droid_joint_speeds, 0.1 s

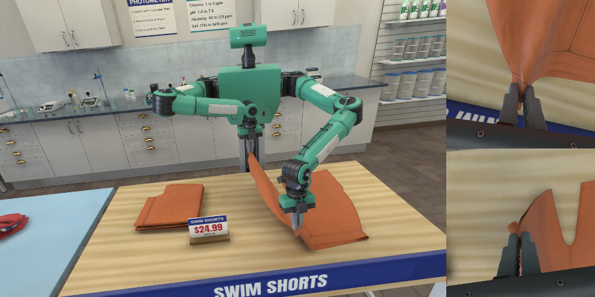R joints 96 16 -103 129 -92 78 -84, 347 -3 216, 0 -1 -100, -28 96 -1, 4. L joints 85 22 -104 67 84 -70 63, 745 158 113, 14 4 -99, -28 96 0, 8. Torso joints 705. Base. Camera 1384 15 741, -89 -13 -44, -10 99 -8

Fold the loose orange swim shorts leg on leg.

[0.00, -0.03, 0.00, -0.01, 0.01, 0.01, 0.02, 1.00, 0.00, 0.03, 0.00, 0.03, 0.00, 0.01, 0.00, 0.93, 0.000, -0.009, 0.028, -0.01]
